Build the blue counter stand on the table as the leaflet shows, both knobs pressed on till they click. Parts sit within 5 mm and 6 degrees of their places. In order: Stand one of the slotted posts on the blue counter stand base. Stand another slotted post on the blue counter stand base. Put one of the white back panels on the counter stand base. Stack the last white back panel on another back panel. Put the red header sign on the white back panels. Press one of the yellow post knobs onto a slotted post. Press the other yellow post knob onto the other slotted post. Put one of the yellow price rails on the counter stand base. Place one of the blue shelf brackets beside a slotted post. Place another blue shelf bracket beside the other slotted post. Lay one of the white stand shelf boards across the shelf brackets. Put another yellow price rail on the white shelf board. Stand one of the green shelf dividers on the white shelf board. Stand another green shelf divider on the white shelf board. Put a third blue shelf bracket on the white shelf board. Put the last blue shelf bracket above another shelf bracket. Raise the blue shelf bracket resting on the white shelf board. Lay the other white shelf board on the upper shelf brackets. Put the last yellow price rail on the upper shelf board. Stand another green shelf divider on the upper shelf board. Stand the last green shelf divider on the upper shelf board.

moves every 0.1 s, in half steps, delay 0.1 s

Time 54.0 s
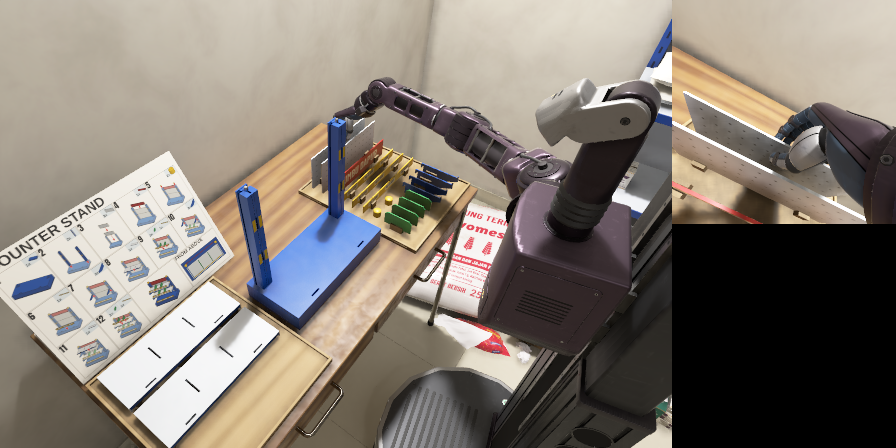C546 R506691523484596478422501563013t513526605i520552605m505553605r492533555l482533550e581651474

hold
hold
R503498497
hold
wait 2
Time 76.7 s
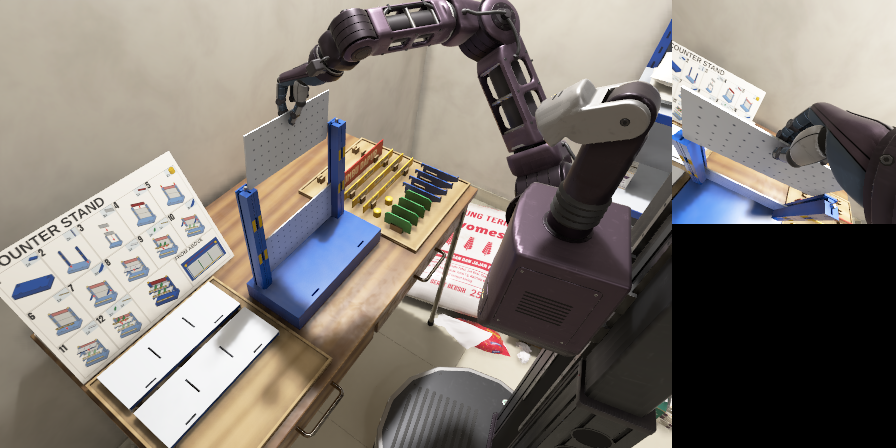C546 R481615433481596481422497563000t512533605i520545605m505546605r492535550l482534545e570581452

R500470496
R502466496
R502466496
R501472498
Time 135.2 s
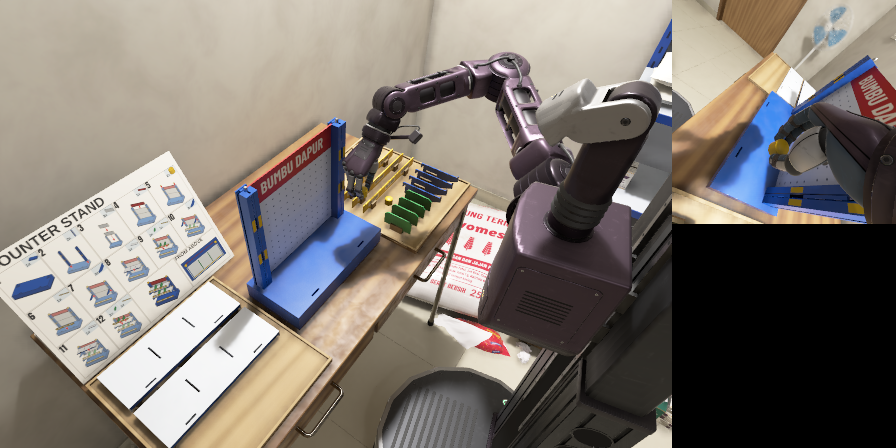C546 R517665439501600501434501425015t513524604i520552605m505552605r491535547l482535542e593616477

R440420442e435450473
R438422443e433452468
R435424444e431452462
R432428445499498502500e431458458
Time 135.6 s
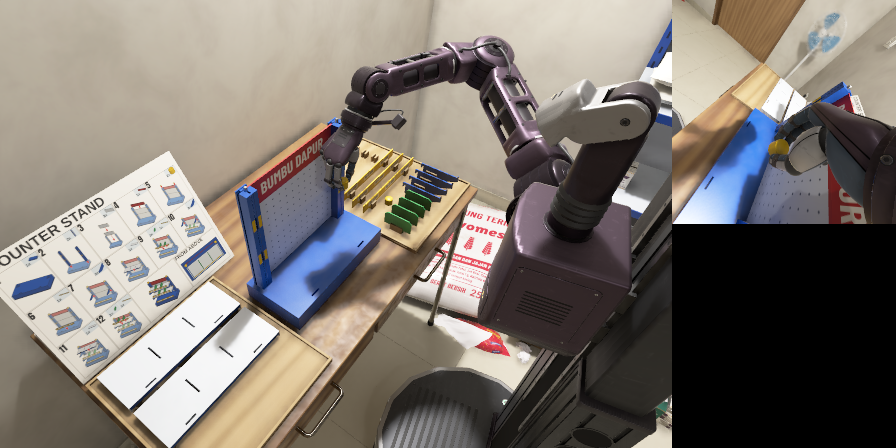C546 R505649428501600501434501425015t513524604i520552605m505552605r491535547l482535542e579605471

R428430446e430462451
R423434448e426466445
R419438450e425472438
R415444451e421480432
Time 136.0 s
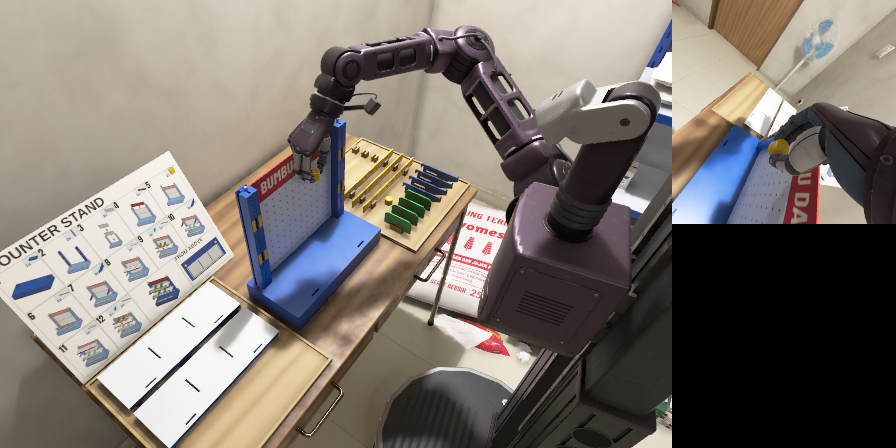C546 R492636419500600500435500424015t513524604i520552605m505552605r491535547l482535542e564597461

R412450452e419488422
R409460453
R413474459499502502500
R433492470
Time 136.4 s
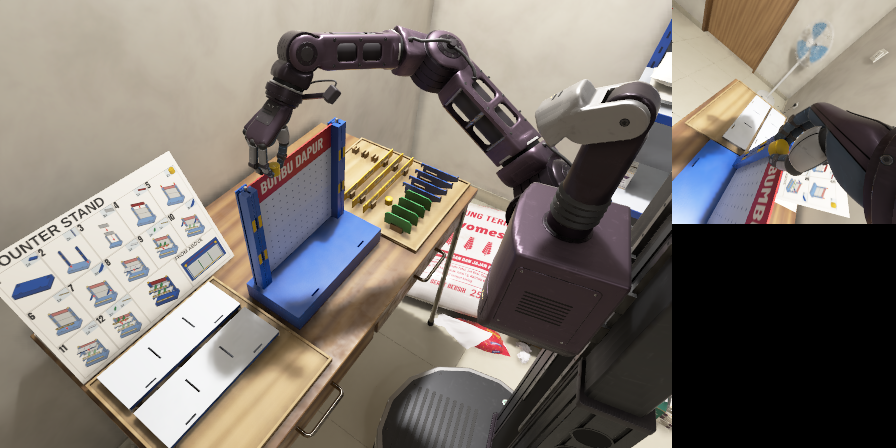C546 R472624408501600500435501424015t513524604i520552605m505552605r491535547l482535542e547594445

R454504479
R478510490
R494512495
R501512498
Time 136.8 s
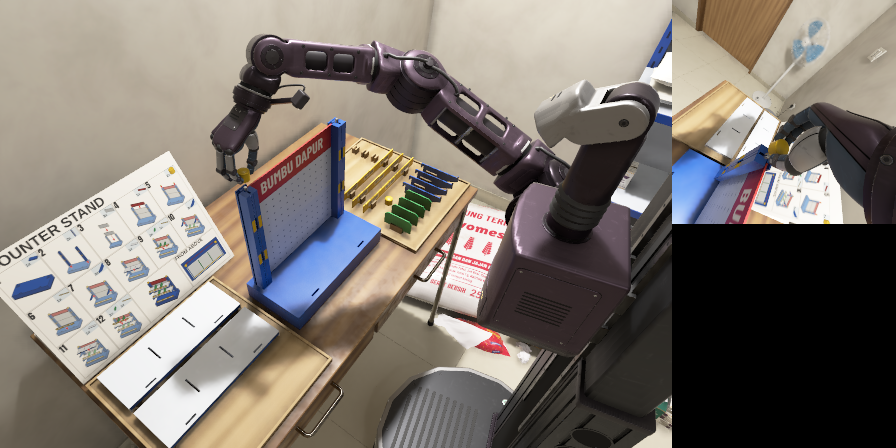C546 R462624403500600500434500425015t513524604i520552605m505552605r491535547l482535542e538597434

R503508499
hold
hold
R501500498m500495499r500501499
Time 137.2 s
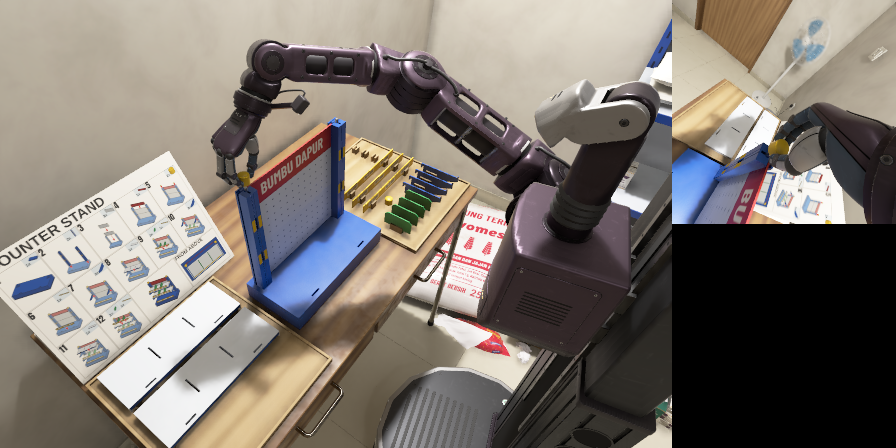C546 R462626403500600500434500425015t513524604i520552605m505552605r491535547l482535542e538598435

hold
hold
R501500498
R500504500t500512496
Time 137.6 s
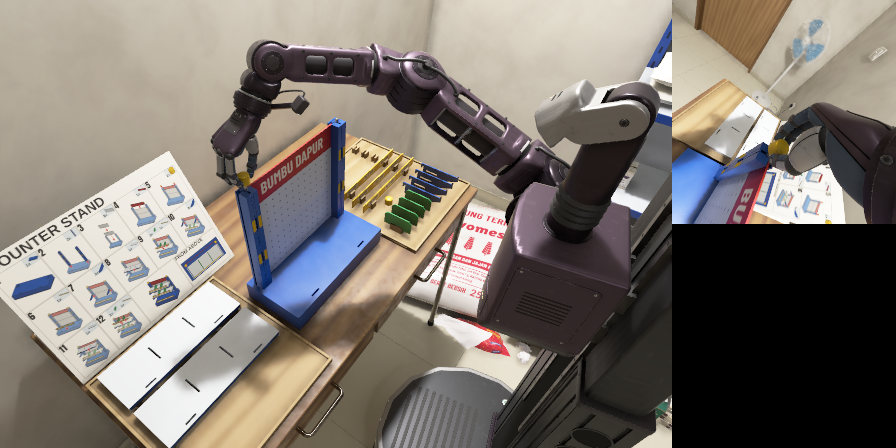C546 R462626404500600500434500425015t513524604i520552605m505552606r491536547l482535542e538598436

R500508500
R503510499
R503510497
R502510496
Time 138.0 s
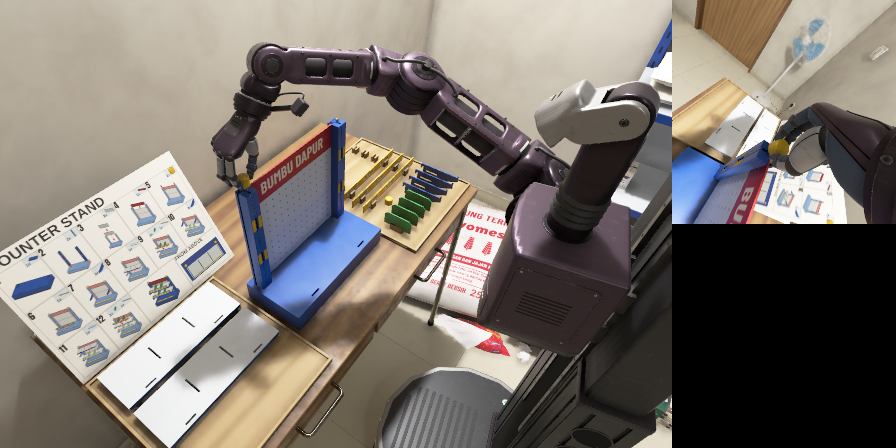C546 R462628404500600500434500425015t512525604i520552605m505552606r491536547l482535542e538599436

R502510496
R501512498
R501512498
R502510496
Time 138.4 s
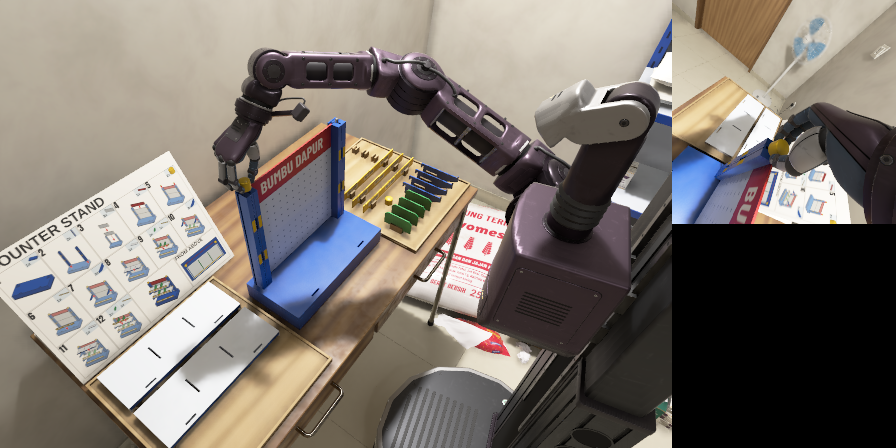C546 R462630404500600500434500425015t512525604i520552605m505552606r491536547l482535542e538600437

R502506496
hold
hold
Rt501511497i499495499m500495498
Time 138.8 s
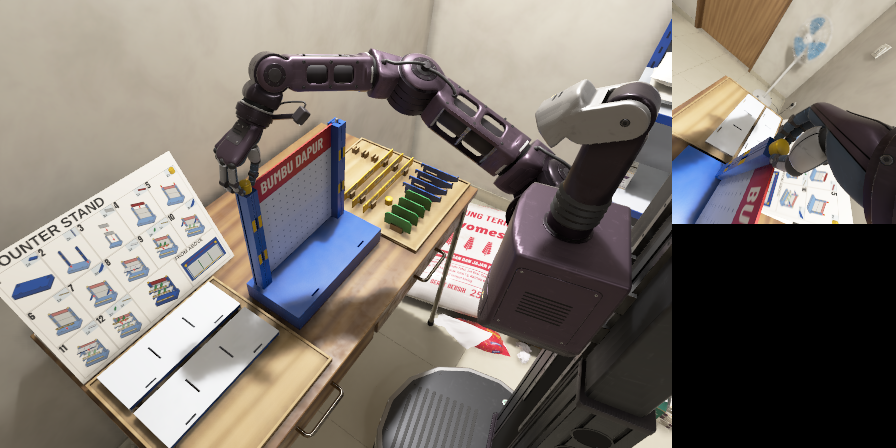C546 R462632404500600500434500425015t512525604i520552605m505552606r491536547l482535542e538600438

R501500498t501505499i500498500m500497499
R501498498t500499500i500501500m500501500
Rt500498500i500502500m500502500
Rt500496500i500504500m500504500
Rt500493500i500507500m500509500r500499502l500499502
Rr500499503
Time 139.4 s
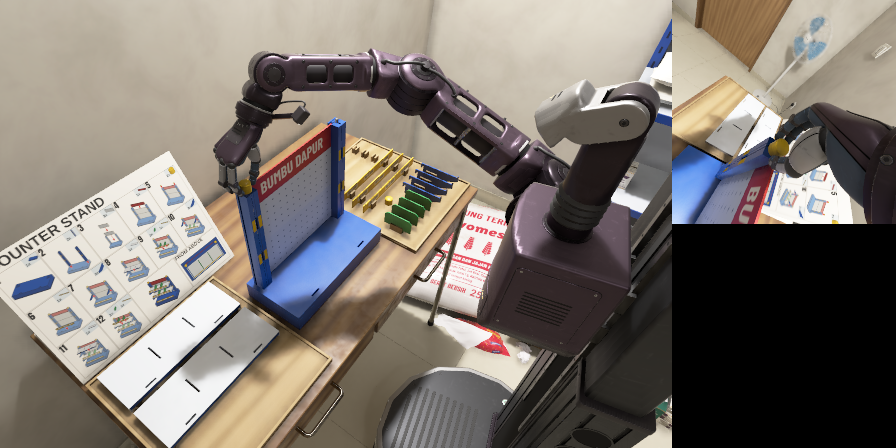C546 R462632404500600500434500425021t512521604i520556605m505556606r491536547l482535542e538600438

Rt500497500m500505500r500498506l501498505
Ri500502500r500500504l500499503
R502496496t501500500r500500502
R502492496r500500502l500500501e499490493
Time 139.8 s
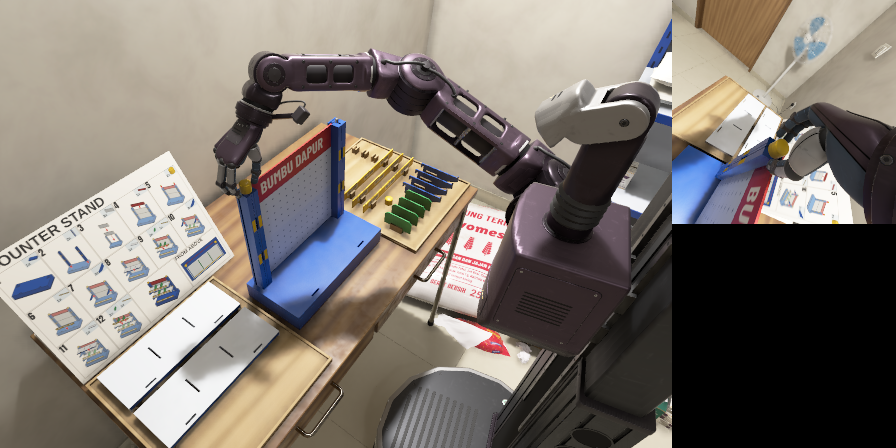C546 R462631404500600500434500425032t512517604i520561605m505562606r491534552l482533547e538600438

R500484496l500500501
R502472496
R506466501r500500502l500500501
R516466507l501500501
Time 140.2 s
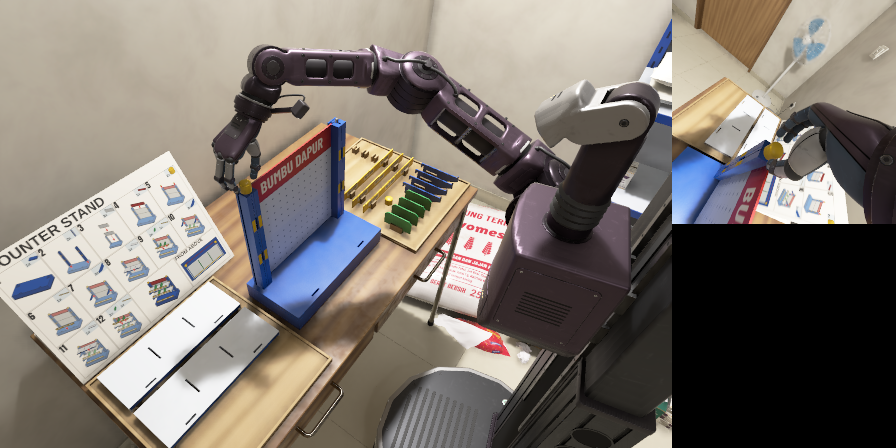C546 R462628404500600500434500425032t513517604i520562605m505562606r492534554l481533548e538599436

R536470518l501500501
R560474533l501500501
R579486544l500500501e571478571
R589506551e582488581
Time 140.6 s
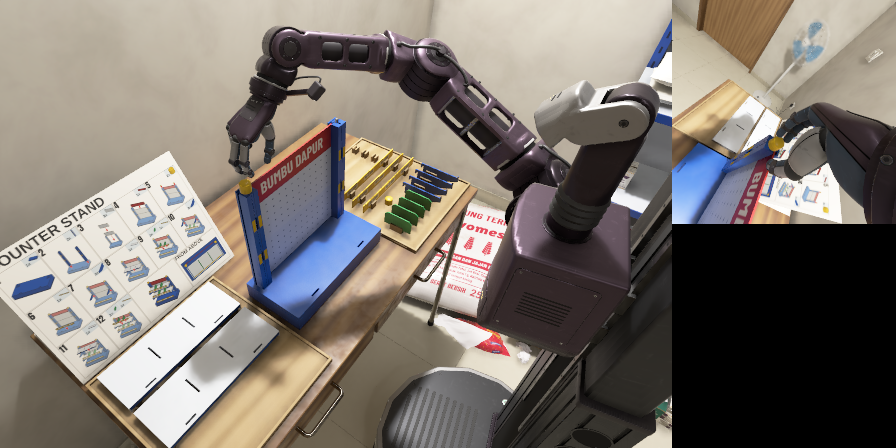C546 R470622409499600500434500425032t513517604i520562605m505562606r492534555l482533549e544595442

R591526552501500498500e583504579
R586542552e582518576
R583554550e579526568
R576560550e576532561
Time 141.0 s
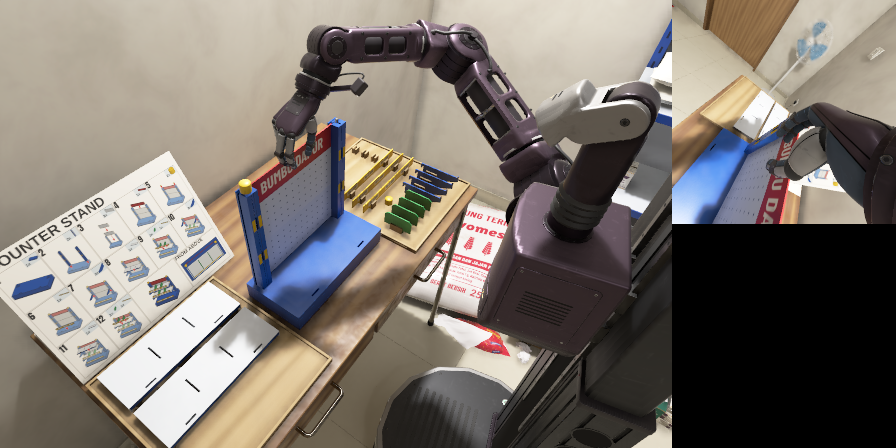C546 R488628420500600500434500425032t513517604i520562605m505562606r492534555l482533549e561595458

R573566548e575538553
R570570549e573544548
R566572549e570546540
R561572549e568548535
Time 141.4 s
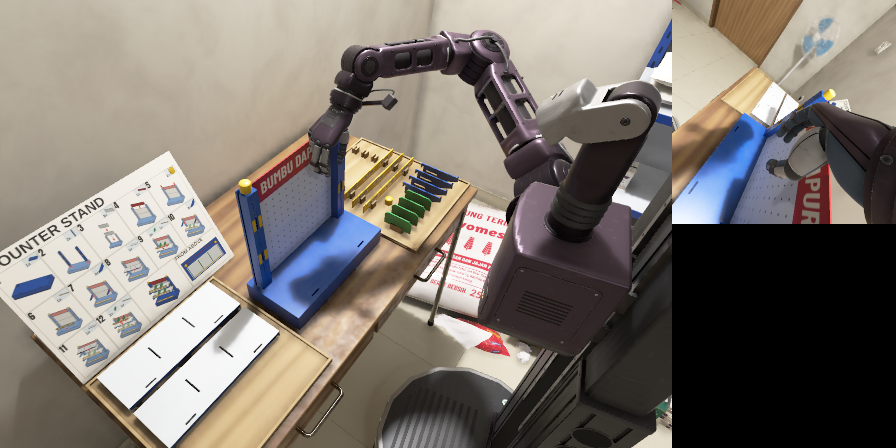C546 R503642431500600500434500425032t513517604i520562605m505562606r492534555l482533549e577603470

R559574549e566550530
R558574550e565550525
R558576552e566548519
R554576555
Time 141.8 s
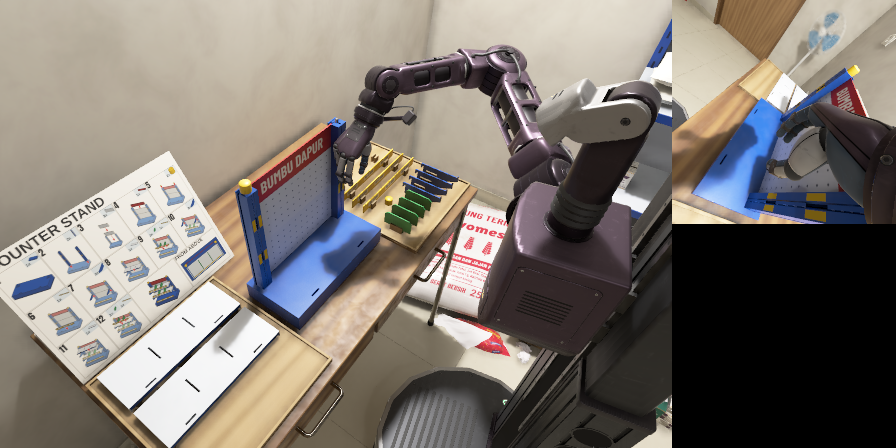C546 R515657442500600500434500425032t513517604i520562605m505562606r492534555l482533549e591613476

R553576557
R551576558
R550574560
R548574563
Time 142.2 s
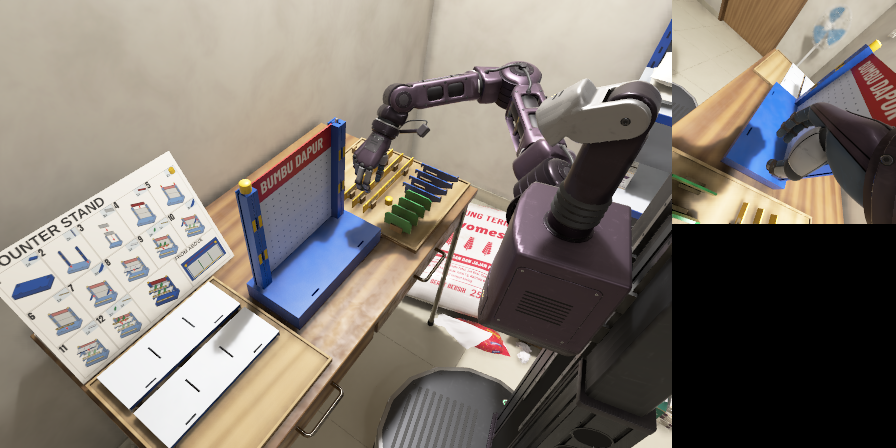C546 R526673454500600500434500425032t513517604i520562605m505562606r492534555l482533549e603622478

R545572566
R543570570
R541566575
R536560576
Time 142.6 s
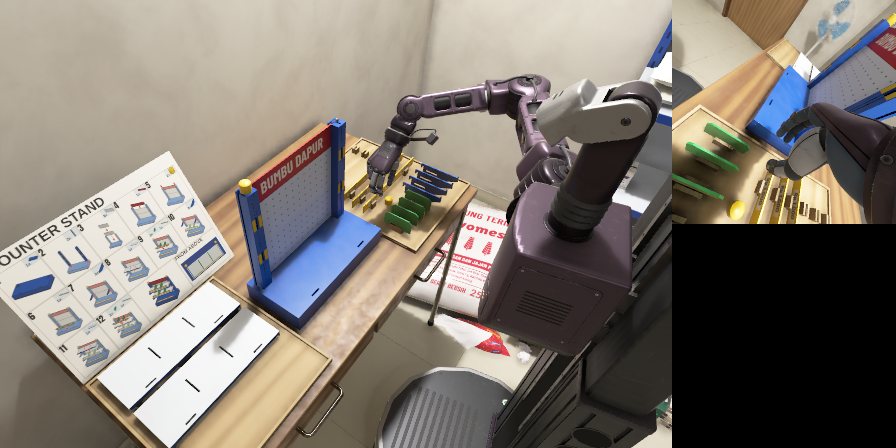C546 R534686466500600500434500425032t513517604i520562605m505562606r492534555l482533549e611629478

R529552568
R519542550
R509530528
R504520511e490498502
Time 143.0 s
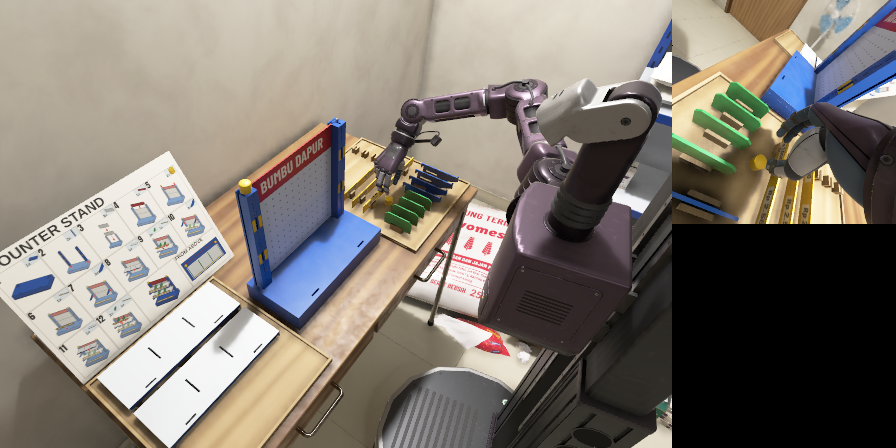C546 R540698481500600500434500425032t513517604i520562605m505562606r492534555l482533549e611632478

R500514500
R499510497
hold
hold
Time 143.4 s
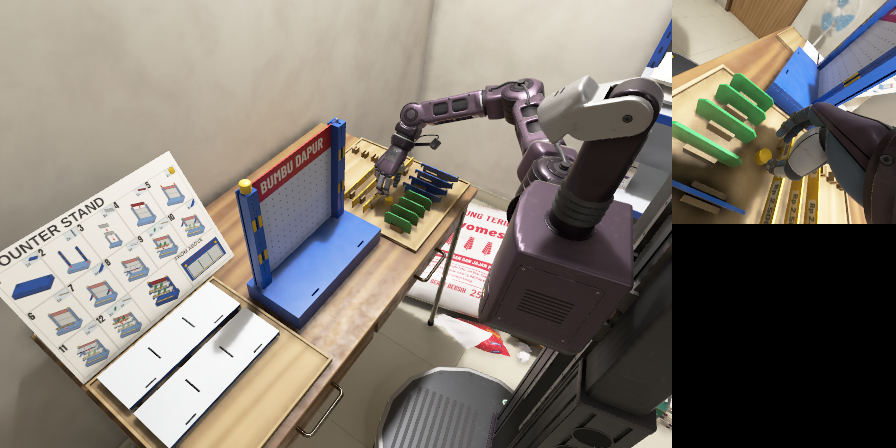C546 R540701482500600500434500425032t513517604i520562605m505562606r492534555l482533549e610632478

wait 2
R501520498
R502538501
R502540501
R501530498
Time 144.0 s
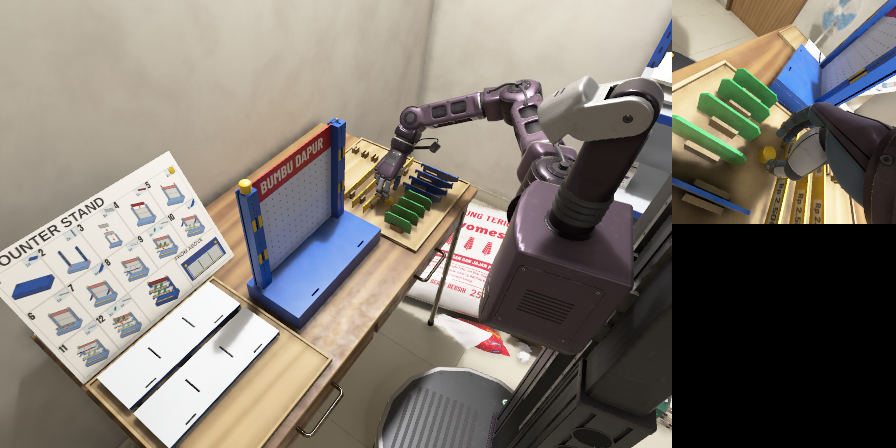C546 R541704482500600500434500425032t513517604i520562605m505562606r492534555l482533549e609633478

R499522497
R499518497
R499512497
R501508498
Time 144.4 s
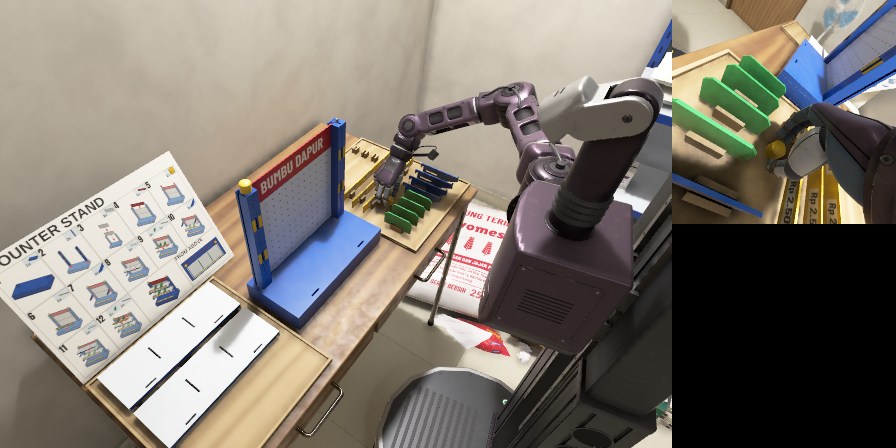C546 R541710482500600500434500425032t513517604i520562605m505562606r492534555l482533549e607635478

hold
hold
hold
Rt500504500i500495500m500494499
hold
